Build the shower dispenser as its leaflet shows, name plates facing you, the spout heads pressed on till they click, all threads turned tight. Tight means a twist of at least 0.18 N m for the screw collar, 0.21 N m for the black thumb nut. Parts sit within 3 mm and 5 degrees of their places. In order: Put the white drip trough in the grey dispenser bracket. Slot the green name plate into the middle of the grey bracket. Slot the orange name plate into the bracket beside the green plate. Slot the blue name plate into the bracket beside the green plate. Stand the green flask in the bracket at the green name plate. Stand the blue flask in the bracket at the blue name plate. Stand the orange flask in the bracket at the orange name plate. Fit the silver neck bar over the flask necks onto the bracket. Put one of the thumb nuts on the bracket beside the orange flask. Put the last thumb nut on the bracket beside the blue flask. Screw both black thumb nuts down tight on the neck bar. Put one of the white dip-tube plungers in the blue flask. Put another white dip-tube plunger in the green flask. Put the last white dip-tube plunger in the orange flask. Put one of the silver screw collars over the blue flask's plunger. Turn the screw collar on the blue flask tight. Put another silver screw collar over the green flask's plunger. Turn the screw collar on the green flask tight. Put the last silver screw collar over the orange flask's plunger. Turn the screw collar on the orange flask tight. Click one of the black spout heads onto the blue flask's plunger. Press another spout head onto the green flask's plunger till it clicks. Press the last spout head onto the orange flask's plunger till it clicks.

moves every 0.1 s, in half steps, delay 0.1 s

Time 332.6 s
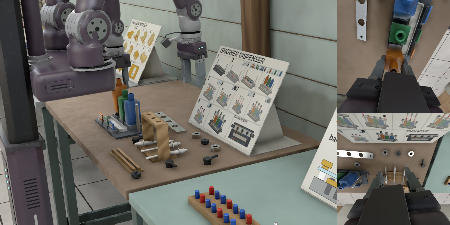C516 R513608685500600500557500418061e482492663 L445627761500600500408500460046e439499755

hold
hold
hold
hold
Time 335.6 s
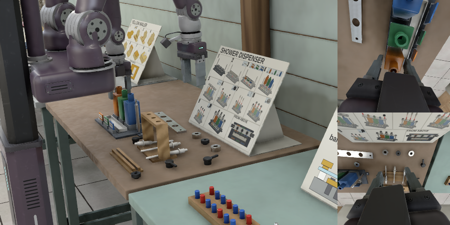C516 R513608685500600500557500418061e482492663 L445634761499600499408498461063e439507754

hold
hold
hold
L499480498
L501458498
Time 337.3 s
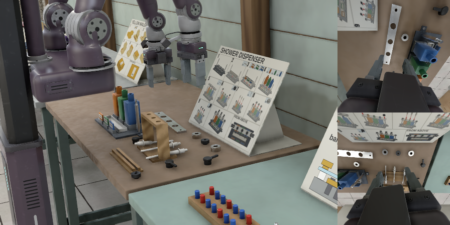C516 R513608685500600500557500418061e482492663 L487625744498600500406498465055e459505737

L522590489499502498500
L505584495499502498500
L499564498
L496540499
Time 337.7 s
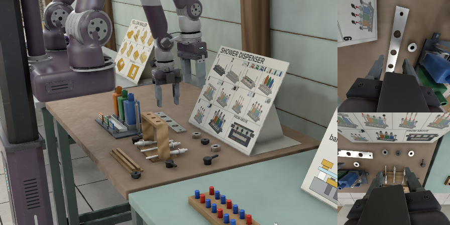C516 R513608685500600500557500418061e482492663 L490641743498600499406498467055e466517737

L498518499
L498506499
hold
hold
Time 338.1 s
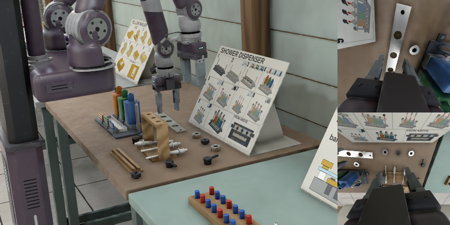C516 R513608685500600500557500418061e482492663 L490645743499600499406499467055e468522738

hold
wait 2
L498512501
L498526501502500499500
L498538501
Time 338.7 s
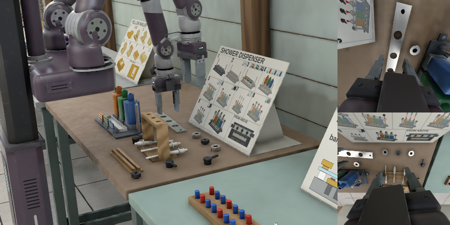C516 R513608685500600500557500418061e482492663 L490647743499600499406499467055e469523738

L499540502501500498500
L498534501
L498524499
L498512499
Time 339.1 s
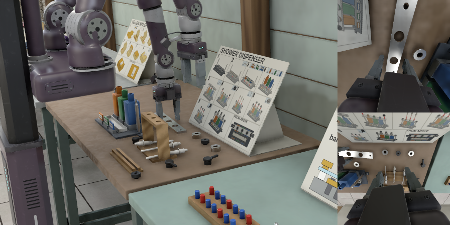C516 R513608685500600500557500418061e482492663 L490655743499600500406499467055e471530739

hold
L498498499
L498498499500500500460
L498498499500500500460
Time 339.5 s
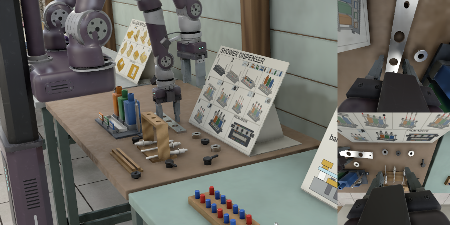C516 R513608685500600500557500418061e482492663 L490656743500600500406500467040e471532739

L498498499500500500460
hold
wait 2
L498480499
L498458499
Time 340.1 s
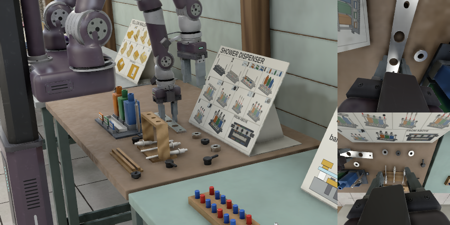C516 R513608685500600500557500418061e482492663 L490655743500600500406500467036e471530739

L501432498500498500500
L499412498
L498400499500498500500
L494396500500498500500
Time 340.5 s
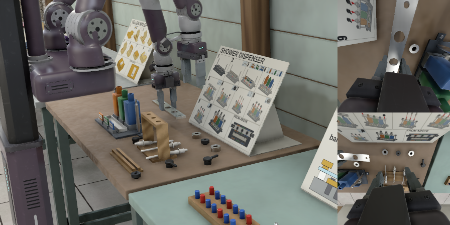C516 R513608685500600500557500418061e482492663 L490638743500600500406500466036e465515737

L477400500499496502500
L456410502
L431436504499498502500
L409462506499496502500
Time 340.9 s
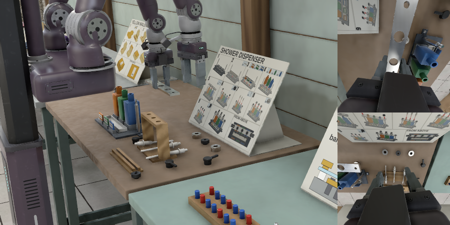C516 R513608685500600500557501418061e482492663 L484621744501600500407501464036e456502736

L396486507
L395498506499498502500
L401504506501498502500
L414504505501496502500
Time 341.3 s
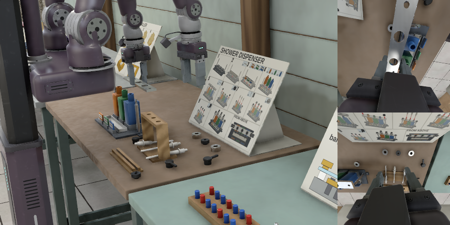C516 R513608685500600500557500418061e482492663 L463618745500600500408500462036e444495738

L439510502
L466514501
L484510500
hold
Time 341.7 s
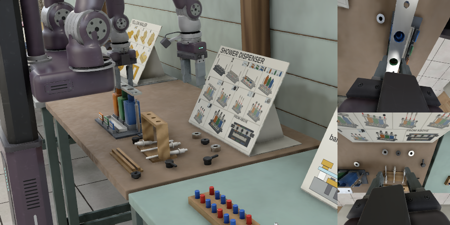C516 R513608685500600500557500418061e482492663 L452621746499600500408499461036e441495740

hold
hold
hold
hold
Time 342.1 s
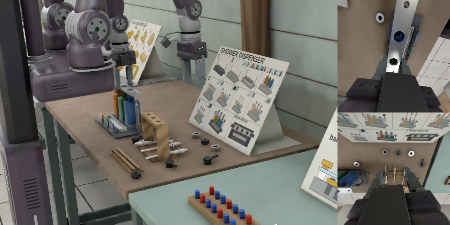C516 R513608685500600500557500418061e482492663 L452621746499600500408499460036e440495740

hold
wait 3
L499502498
L499504498501502498500
L500504500
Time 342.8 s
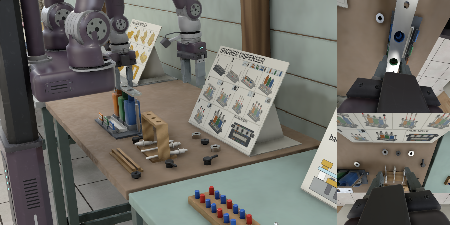C516 R513608685500600500557500418061e482492663 L452622746500600500408500461036e441496740

L498502499
L498502499
L499502498
L499502498
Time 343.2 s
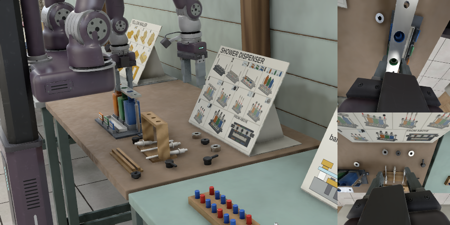C516 R513608685500600500557500418061e482492663 L452623746500600500408500461036e442496741

L498502499
L498502499
L498502499
hold
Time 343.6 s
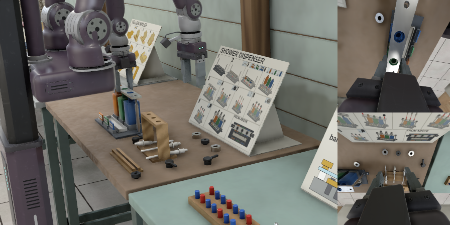C516 R513608685500600500557500418061e482492663 L452624746500600500408500461036e442497741

hold
L499498498
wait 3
Re502500501 L498510499e497512497
L498520499e500524500
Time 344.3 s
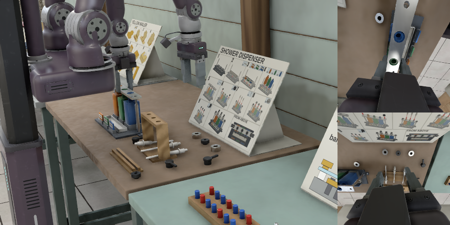C516 R513608685500600500557500418061e482492663 L452624746500600500408500461036e442498741

Re500502500 L498522499e502526501
Re504500501 L499520498500500500514e502522501
L499512498
hold
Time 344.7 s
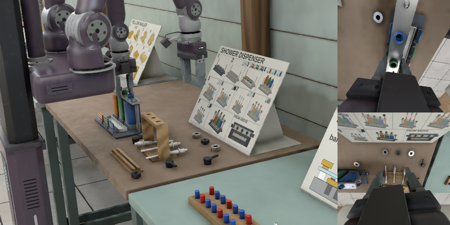C516 R513608685500600500557500418061e482492663 L452629746500600500408500461049e443503741

hold
hold
hold
R504498485500506500500 L498478499e495480496
R511498466500512500500e507500481 L498456499e489458495
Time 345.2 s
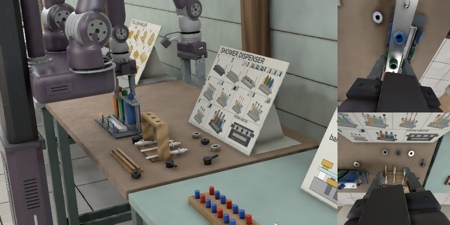C516 R513608685500600500557500418061e482492663 L452629746500600500408500461050e443503741

R520498443500518500500e498502483 L501430496500496500500e469440483
R526498426500524500500e509504459 L507416489500490500494
R532496415500530500500e518498455 L527420470500488500500
R535498410500532500500 L547444449499486502500
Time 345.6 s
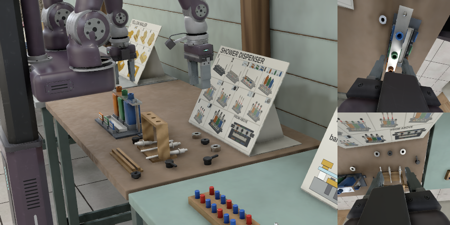C516 R519607670499600501541501409061e485491654 L454612743501600501410501456044e434488735

R538500409498532499500 L564484435498486501500
R538500409498532499500 L570518428498486501500
R533498418498530499500 L570536428498486499500
R528498429498526499500 L570542426498484499500
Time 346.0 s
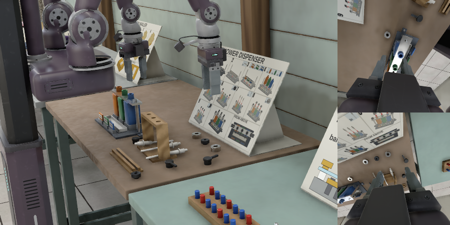C516 R528608652499600501518502402061e489492644 L469613729499600501415500447044e443491727

R519498447496518499500 L568542425496484499500
R511496466496512499500 L570542428497486497500
R504496485 L569542430497486497500
R499498496 L570544428499484498500
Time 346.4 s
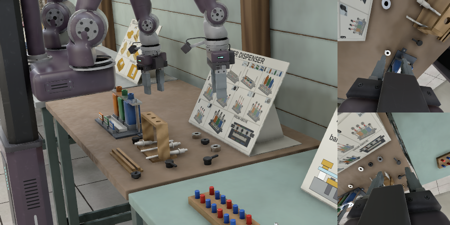C516 R531607644499600500509500400061e491493640 L484622714499600501422500438044e456501717

L570542428499484498500
L570542428496486499500
L568542427496486499500
L568542427499486498500
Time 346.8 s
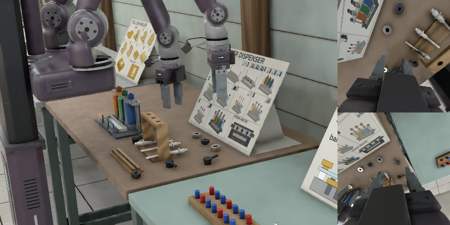C516 R531608644500600500509500400061e491493640 L497630701499600501428499431044e464510710

L570542428499486498500
L567542431499486498500
L564542435499486498500
L558538441497488497500
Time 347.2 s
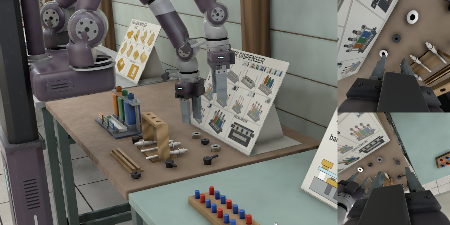C516 R531608644500600500509500400061e491493640 L514641685499600501437500423044e473529699

L536532460497492497500
L515528481499496498500
L504516493
hold
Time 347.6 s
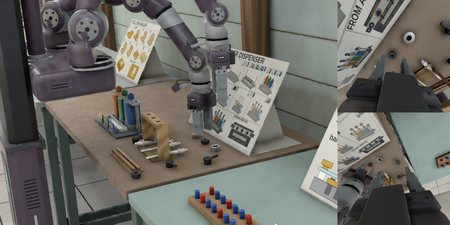C516 R531608644499600500509500400061e491493640 L519646679499600501440500420044e475537696

hold
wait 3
R497498503 L497498503
hold
hold
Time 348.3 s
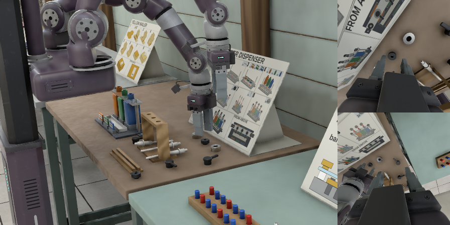C516 R531608644499600500509500400061e491493640 L519646679500600500440500420044e475538696

hold
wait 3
L498502501500492500500
L499506502500486500500
L499510504500478500500
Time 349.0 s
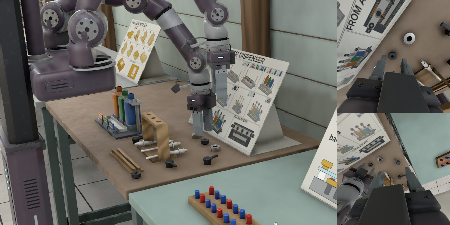C516 R531608644499600500509500400061e491493640 L519647679500600500442500419044e475538696

L501512504500472500500
L501518504498474499500
L499524504498480499500
L499526502500488500500
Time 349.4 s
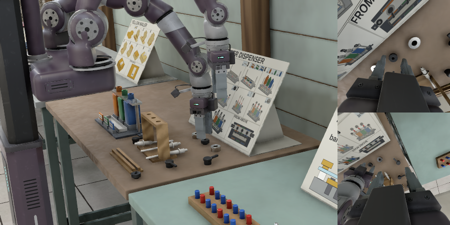C516 R531608644499600500509500400061e491493640 L520651680500600500458500409044e476542697

L498526501
L498516501
hold
hold
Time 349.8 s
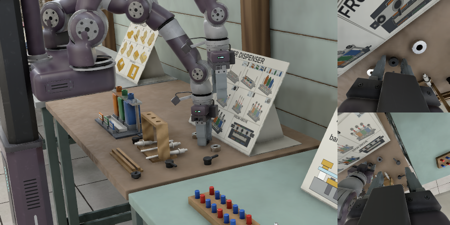C516 R531608644499600500509500400061e491493640 L520655680499600500462500408044e477546697

L496498501500500500460
L498498501500500500460
L498498501500500500461
hold
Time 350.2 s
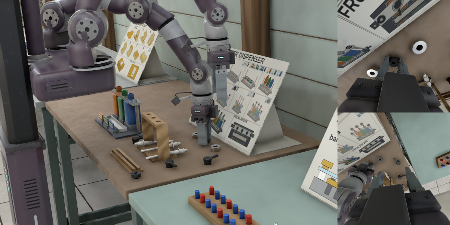C516 R531608644499600500509500400061e491493640 L520655680499600500462500408027e477546697

hold
L498498499
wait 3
R504496486500504500500 L498486501500496500500
R511496468500510500500 L498474501500490500500
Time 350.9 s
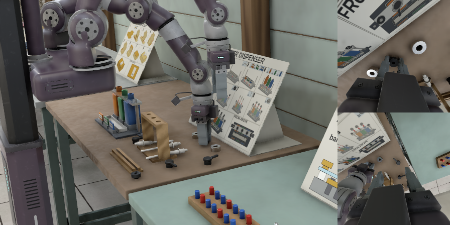C516 R531607643499600500508500400061e491493640 L520655680499600500463500407026e477545697

R520498443501518498500 L498464501500480500500
R528500427501522498500 L498460501500472500500
R529498423500522500500 L498458499500466500500
R526498428500522500500 L498458499500464500500
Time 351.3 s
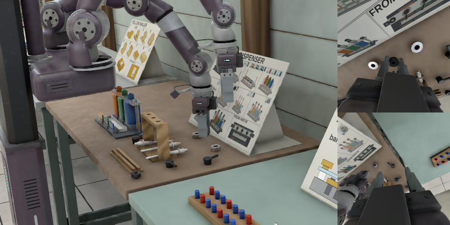C516 R536608631499600501495501400061e493494634 L520648680500600500478500402026e476540697

R519498447498516499500 L498458501500464500500
R511496468498510499500 L497456503499462502500
R504496485 L497456503499462502500
L498456501500464500500
